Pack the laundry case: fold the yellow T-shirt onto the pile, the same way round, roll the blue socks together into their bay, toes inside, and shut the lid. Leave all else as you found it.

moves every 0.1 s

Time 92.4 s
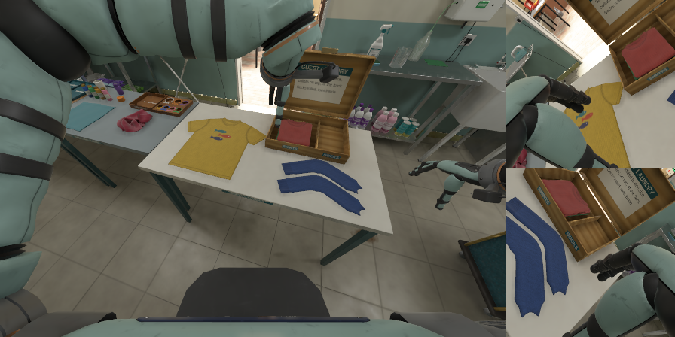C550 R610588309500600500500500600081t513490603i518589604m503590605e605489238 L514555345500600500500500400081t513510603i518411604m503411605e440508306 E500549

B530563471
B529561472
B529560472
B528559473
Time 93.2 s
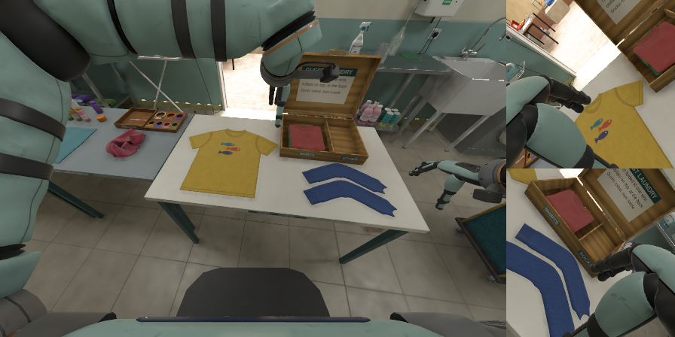C550 R610587309500600500500500600081t513490603i518589604m503590605e608489237 L514555345500600500500500400081t513510603i518411604m503411605e443508304 E500549

B522547478
B521544479
B520542481
B518539482
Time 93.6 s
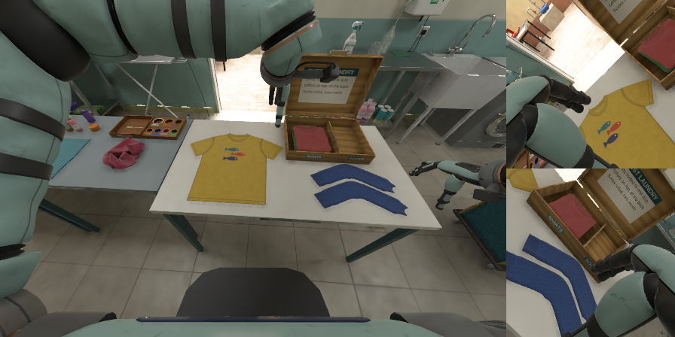C550 R610587309500600500500500600081t513490603i518589604m503590605e608489237 L514555345500600500500500400081t513510603i518411604m503411605e442508305 E500549

B517536483
B515533485
B513530486
B512526488
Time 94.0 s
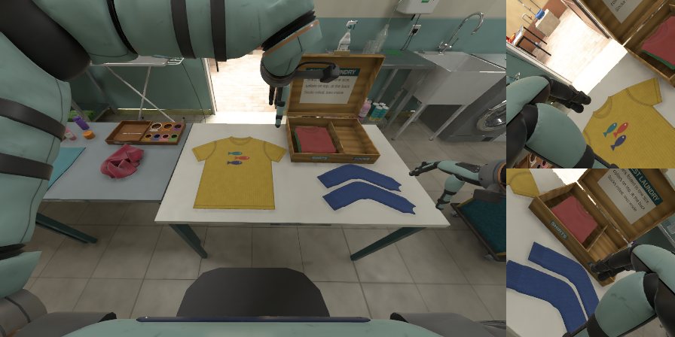C550 R610587309500600500500500600081t513490603i518589604m503590605e607489237 L514555345500600500500500400081t513510603i518411604m503411605e442508305 E500549

B511523490
B509520491
B507516492
B506512494
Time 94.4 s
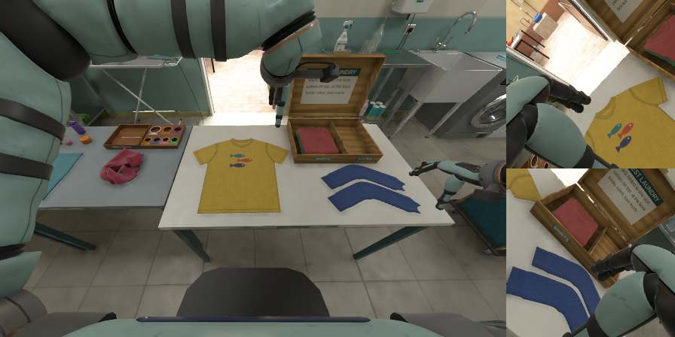C550 R610587309500600500500500600081t513490603i518589604m503590605e607489237 L514555345500600500500500400081t513510603i518411604m503411605e441508305 E500549

B504509496
B502505498
hold
hold
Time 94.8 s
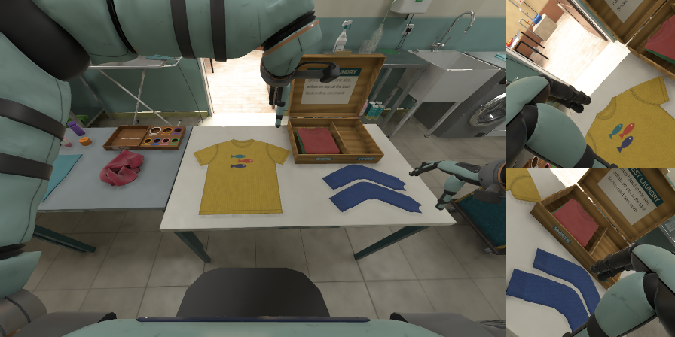C550 R610587309500600500500500600081t513490603i518589604m503590605e606489237 L514555345500600500500500400081t513510603i518411604m503411605e440508306 E500549

hold
hold
hold
hold
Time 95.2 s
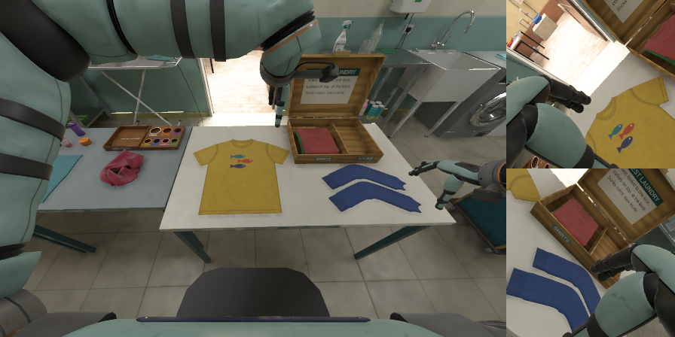C550 R610588309500600500500500600081t513490603i518589604m503590605e605489238 L514555345500600500500500400081t513510603i518411604m503411605e440508306 E500549

hold
hold
hold
L499499499
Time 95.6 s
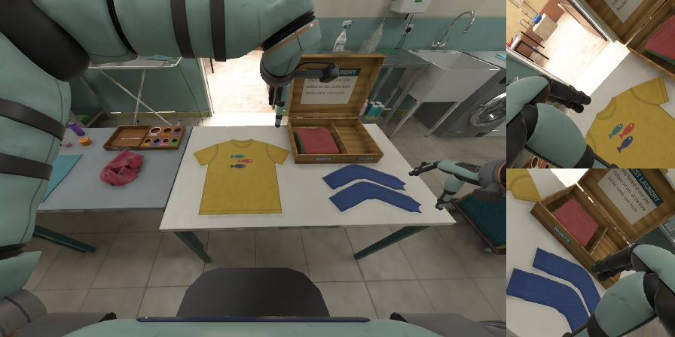C550 R610588309500600500500500600081t513490603i518589604m503590605e605489238 L514555345500600500500500400081t513510603i518411604m503411605e440508306 E500549

R499503499e500504502 L499503499e501500499
R498509499e500510502 L498509499e502502497
R498515499e498516502 L498515499e502507498
R499519499e499521502 L499519500e502512499
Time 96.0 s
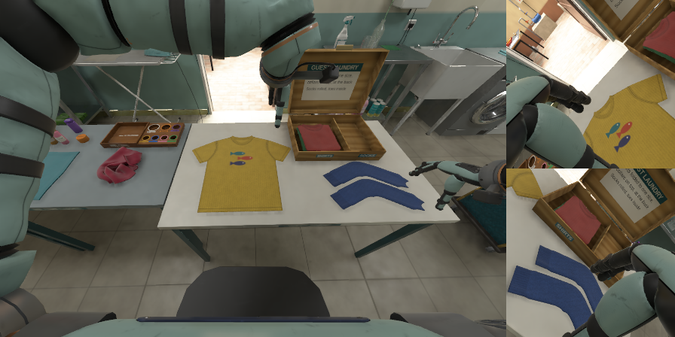C550 R610588308500600500500500600081t513490603i518589604m503590605e606488237 L514556344500600500500500400081t513510603i518411604m503411605e440504304 E500549

R499524500e504525501 L499524500e502515500
R499524499e504526501 L499524499e502517501
R499522499e501523502 L499522499499500500500e501517502
R499522499500500500500e501523503 L499521499e501518503
